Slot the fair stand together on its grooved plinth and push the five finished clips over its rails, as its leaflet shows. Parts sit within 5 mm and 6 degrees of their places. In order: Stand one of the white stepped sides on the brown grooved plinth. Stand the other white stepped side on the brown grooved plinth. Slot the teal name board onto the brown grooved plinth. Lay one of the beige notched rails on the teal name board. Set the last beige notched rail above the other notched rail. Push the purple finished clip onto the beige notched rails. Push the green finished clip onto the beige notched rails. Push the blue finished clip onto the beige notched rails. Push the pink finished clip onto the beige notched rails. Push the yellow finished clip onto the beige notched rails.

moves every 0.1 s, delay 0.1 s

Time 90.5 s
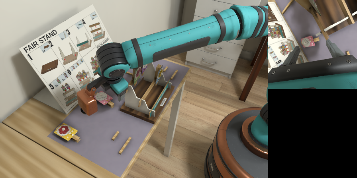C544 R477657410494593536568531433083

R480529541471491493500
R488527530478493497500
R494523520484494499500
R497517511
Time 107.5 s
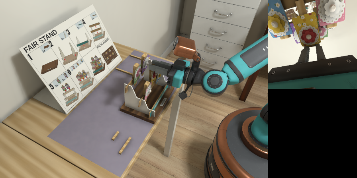C544 R514634421410500544456499410021

R501519500
R501517500
R502514500
R502511500
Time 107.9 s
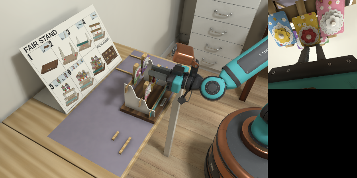C544 R514640421410500544456499410021

hold
hold
R501500500
hold
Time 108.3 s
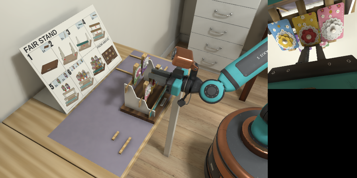C544 R514644421410500544456499410021

hold
hold
R501498500500500500510
R501497500500499500509
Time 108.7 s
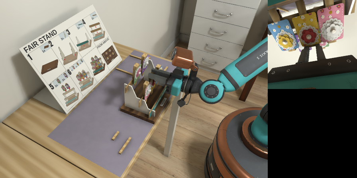C544 R514644421410500544456499410021

hold
R503497500
R509498497500500500500
R516498493
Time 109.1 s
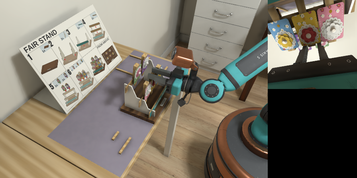C544 R514643421410500543457499410030

R526497488498501496500
R533494484496502491540
R536487483492502485540
R535481482490502481540
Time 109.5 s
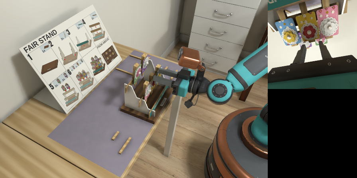C544 R519643418410503544456499410040

R530476485489500480500
R526474487491499482500
R521475489493497486500
R518479491495498490500
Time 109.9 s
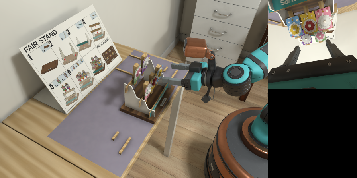C544 R530636413414527543455500411080

R513485494496498494500
hold
hold
hold
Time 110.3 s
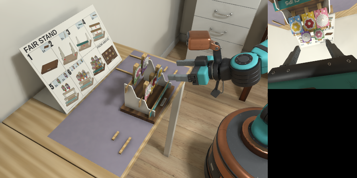C544 R533632412415535541456499410080

hold
hold
hold
hold
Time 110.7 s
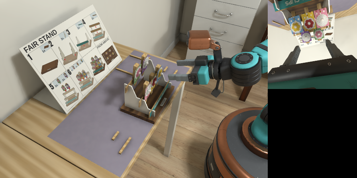C544 R533632411415535540457499410080

hold
hold
hold
hold
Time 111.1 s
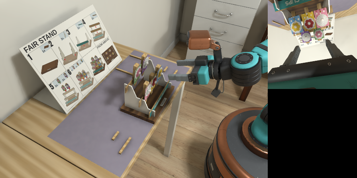C544 R533632411415535540457499410080

done
